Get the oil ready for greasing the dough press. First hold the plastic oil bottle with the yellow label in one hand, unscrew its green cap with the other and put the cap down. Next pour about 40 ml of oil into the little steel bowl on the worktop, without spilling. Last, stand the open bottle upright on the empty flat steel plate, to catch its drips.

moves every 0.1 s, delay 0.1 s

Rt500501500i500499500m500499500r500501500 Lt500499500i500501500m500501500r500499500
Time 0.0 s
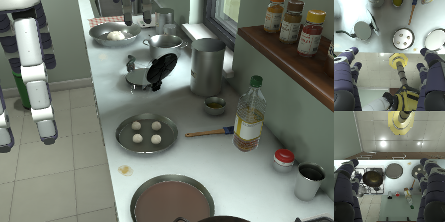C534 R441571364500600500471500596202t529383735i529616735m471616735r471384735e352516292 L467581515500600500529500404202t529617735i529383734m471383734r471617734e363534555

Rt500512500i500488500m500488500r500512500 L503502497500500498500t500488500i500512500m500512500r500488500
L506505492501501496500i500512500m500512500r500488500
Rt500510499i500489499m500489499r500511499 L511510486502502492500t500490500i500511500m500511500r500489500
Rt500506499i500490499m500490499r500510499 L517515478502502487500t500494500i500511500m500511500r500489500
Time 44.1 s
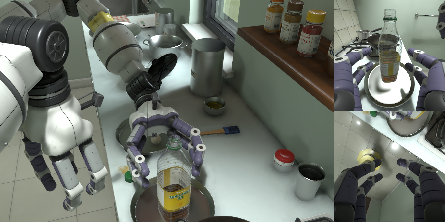C534 R444637373500600500573500432050t529462734i529538735m471538734r471463735e400575265 L499657405528520406404500471122t529574734i529426734m471427734r471573734e408586561

L488487541
L488481540
L489480536e470482515
L493484526e478485509
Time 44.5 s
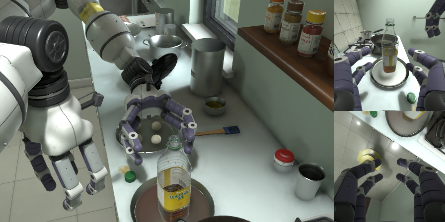C534 R444637372500600500573500432050t529462734i529538735m471538734r471463735e400575265 L494651422529519406404500471125t529575734i529425734m471425734r471575734e394581571

L496490516e487490504
L499495507e495494500
L500498502e499497499
Le501499499
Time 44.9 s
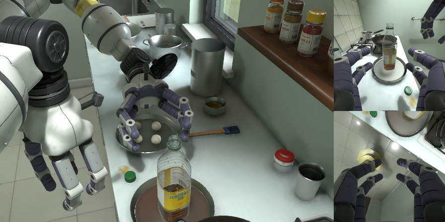C534 R444637372500600500573500432050t529462734i529538735m471538734r471463735e400575265 L492647428528520406404500471125t529575734i529425734m471425734r471575734e387577574

hold
hold
hold
hold
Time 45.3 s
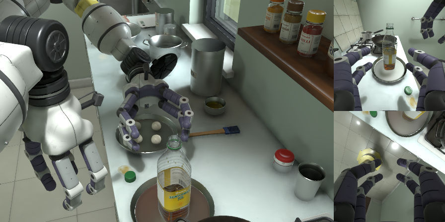C534 R444637373500600500573500432050t529462734i529538735m471538734r471463735e400574265 L492647428528520406404500472125t529575734i529425734m471425734r471575734e387577574

hold
hold
hold
hold
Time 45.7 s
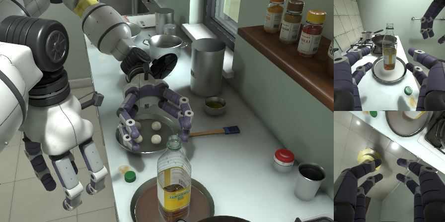C534 R444637373500600500573500432050t529462734i529538735m471538734r471463735e400574265 L492647428528520406404500472125t529575734i529425734m471425734r471575734e387577574

hold
hold
hold
hold
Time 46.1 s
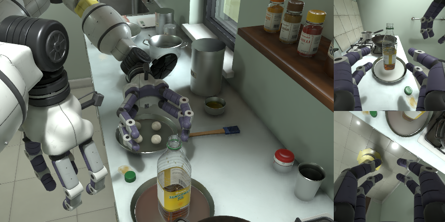C534 R444637373500600500573500432050t529462734i529538735m471538734r471463735e400574265 L492647428528520406404500472125t529575734i529425734m471425734r471575734e387577574

hold
hold
hold
hold
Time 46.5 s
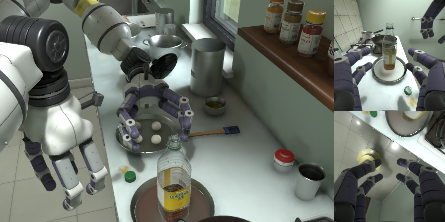C534 R444637373500600500573500432050t529462734i529538735m471538734r471463735e400574265 L492647428528520406404500472125t529575734i529425734m471425734r471575734e387577574

done
